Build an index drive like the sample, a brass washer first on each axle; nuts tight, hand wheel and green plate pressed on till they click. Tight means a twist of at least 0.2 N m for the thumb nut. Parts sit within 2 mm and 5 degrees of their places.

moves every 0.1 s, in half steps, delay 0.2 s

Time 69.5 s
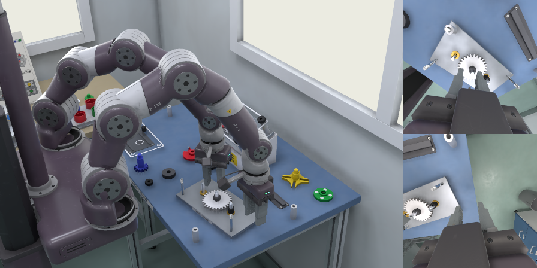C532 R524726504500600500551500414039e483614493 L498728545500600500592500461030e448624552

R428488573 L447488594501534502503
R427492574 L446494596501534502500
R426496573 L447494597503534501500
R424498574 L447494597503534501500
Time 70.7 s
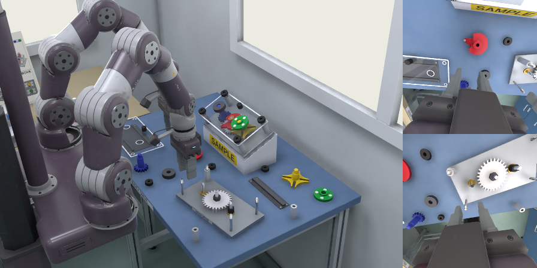C532 R477723552501600499551499414039e458609516 L464721606501600499540498408039e427609583

R427504574 L447494594503534501503
R426504573 L450494588503532501500
R424504574 L455494577503528501500
R426506573 L468496557503522501500
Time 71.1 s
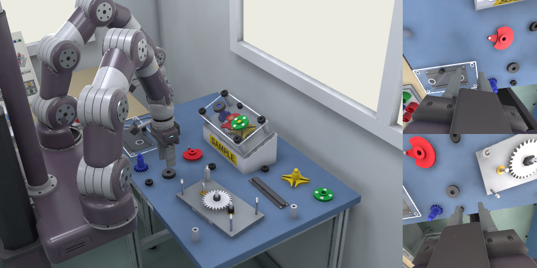C532 R462724568501600499551498414039e450612525 L452720627501600499515499401039e421610593

R427508572 L480496535504514502500
R433510566 L491496515
R442512554
R460512538 L499498498500500500500
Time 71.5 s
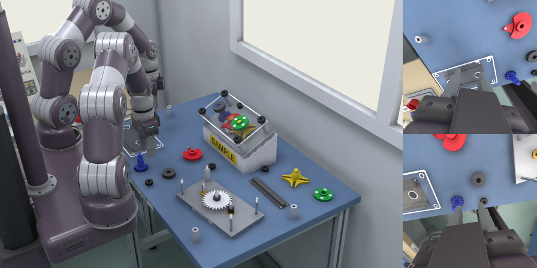C532 R446726584501600499551498414039e442618535 L446720638500600500501500400042e417611600

R477510523
R489506509
R497502502
R499498498 L499498496
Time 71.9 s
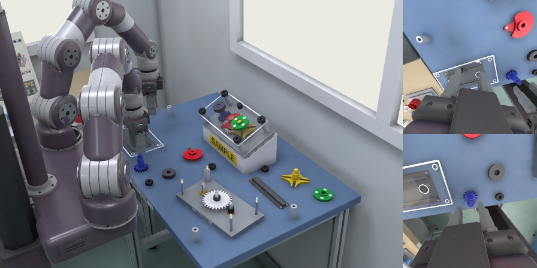C532 R438729591501600499551499414039e437623541 L446720638500600500501500400042e417611600

hold
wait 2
R501498497 L501498497
R502498496 L501498494
hold
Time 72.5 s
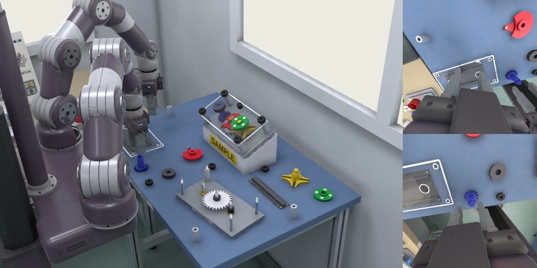C532 R438729592500600500551499414039e437624541 L446720638500600500501500400042e417611600

hold
hold
R501512494 L499498498
R503526491
R503536493
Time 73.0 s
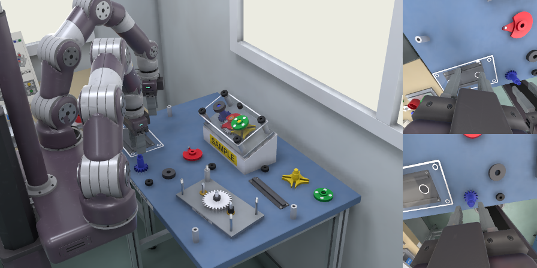C532 R438729591500600500551500414039e437624541 L446720638500600500501500400042e417611600

R501540497
R499536496
R501526497
R499514498
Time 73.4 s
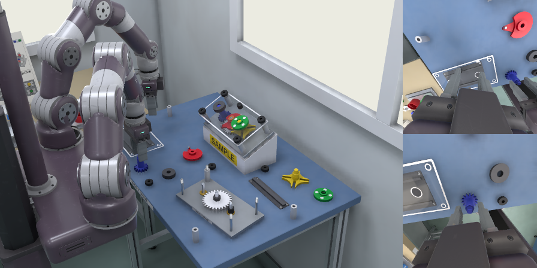C532 R439736591500600499551499414039e438628544 L446720638500600500501500400042e417611600

hold
hold
hold
R501498497501498502461
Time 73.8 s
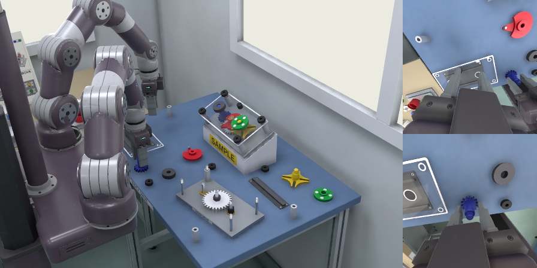C532 R439740591500600500551499414039e438630545 L446720638500600500501500400042e417611600

hold
R499498498500500500500
hold
hold
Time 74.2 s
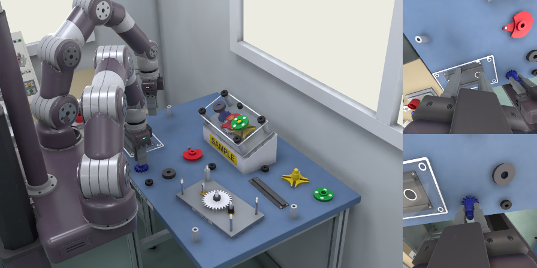C532 R439740590500600500551500414021e438630545 L446720638500600500501500400042e417611600

hold
R502484496 L510502489
R506468491 L522508476
R526456478500498500500 L542516458
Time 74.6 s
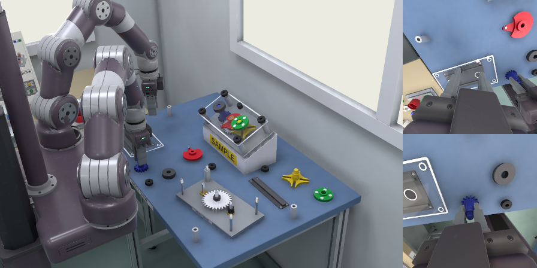C532 R439740591500600500551500414021e438630545 L447720638500600500501500400042e417611600

R547450462500496500500 L558524443
R564452448500494500500 L568530436
R576460441499492498500 L573532433
R581466437499492498500 L575532432
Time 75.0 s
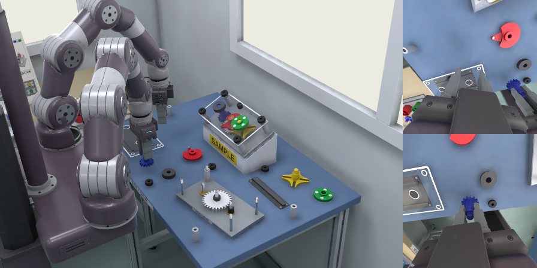C532 R446730585499600501553501415021e441623539 L457725628500600500501500400042e424613597

R581470437499492498500 L572534431
R581474435498492497500 L565536436
R583476433498492497500 L558534446
R584480435497492499500 L538528463
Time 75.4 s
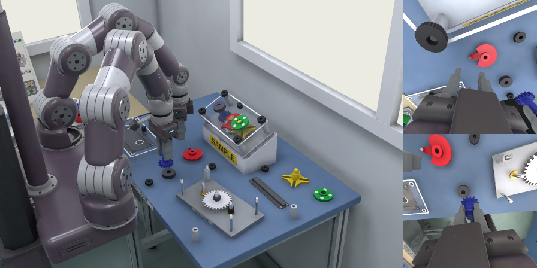C532 R464723572499600501558501419021e450614529 L473733614499600500501500400042e435619592

R583484436497492499500 L521520477
R575494439498492497500 L508510490
R566506447498494497500
R544514464
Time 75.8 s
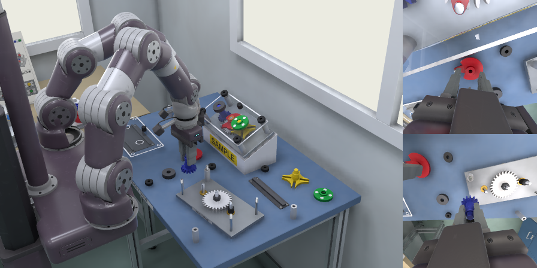C532 R482720558499600501563501422021e458610519 L481739607500600500501500400042e443625588

R521518481499498498500
R507512493
L499498498
hold
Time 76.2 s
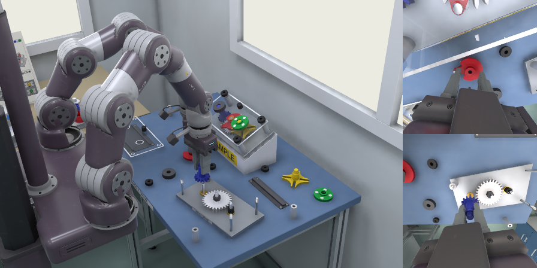C532 R490723552500600500565500424021e463611517 L481739607500600500501500400042e443625588

hold
hold
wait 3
R499508498 L499510498
R499516498500502500500 L496522498
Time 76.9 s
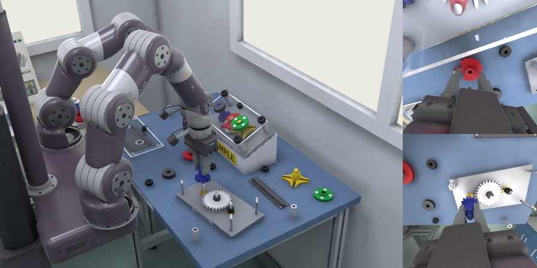C532 R490723552500600500565500424021e464611517 L481739607500600500501500400042e443625588

R500518500 L496526498
R499518498 L499522498
R499514498 L499512498
R499512498
